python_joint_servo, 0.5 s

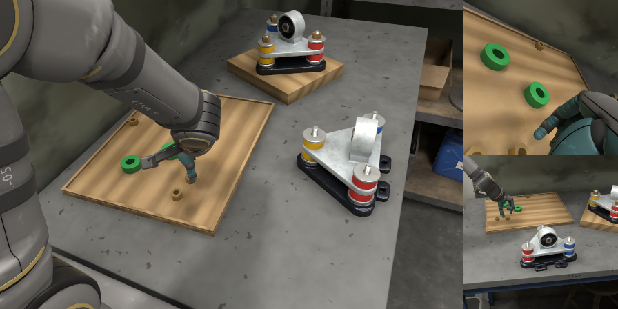R joints 4 7 -2 136 70 28 -109, 410 52 43, 0 0 -100, 75 66 0, 19, tips 13 18 104, 13 61 105, 5 37 63. Torso joints 530. Base. Camera 12 -246 516, 66 34 -67, 41 -91 -6
arm.servo_j([0.073, 0.119, -0.028, 2.368, 1.226, 0.494, -1.896])
arm.gripper.move(0.019)
arm.move_thumb(0.013, 0.018, 0.104)
arm.move_index(0.013, 0.061, 0.105)
arm.move_middle(0.005, 0.037, 0.063)
torso.move(0.530)
base.move(0.000, 0.000, 0.000)

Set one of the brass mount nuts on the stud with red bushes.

arm.servo_j([0.080, 0.157, -0.020, 2.367, 1.284, 0.490, -1.967])
arm.gripper.move(0.015)
arm.move_thumb(0.013, 0.022, 0.104)
arm.move_index(0.013, 0.057, 0.105)
arm.move_middle(0.005, 0.036, 0.062)
